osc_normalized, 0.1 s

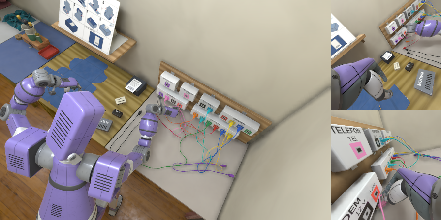R 666 -385 91, 75 -23 -62, -30 -95 0, 0, tips 14 41 124, 17 53 126, 6 44 68, -10 42 60. L 459 220 264, 0 -1 -100, -82 57 -1, 15, tips 15 -25 124, 15 -68 125, 6 -43 75, -10 -40 67. Base. Camera -63 -382 1251, 51 5 -86, 27 -96 10

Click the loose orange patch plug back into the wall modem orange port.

[-0.017, 0.007, 0.000, 0.000, 0.000, 0.000, 1.00, -0.002, -0.013, 0.003, -0.001, 0.012, 0.001, 0.000, 0.000, 0.000, 0.000, -0.001, 0.006, 0.000, 0.000, 0.000, 0.000, 0.000, 0.000, 0.67, 0.000, 0.000, 0.000, 0.000, 0.000, 0.000, 0.000, 0.000, 0.000, 0.000, 0.000, 0.000, 0.000, 0.000, 0.000]
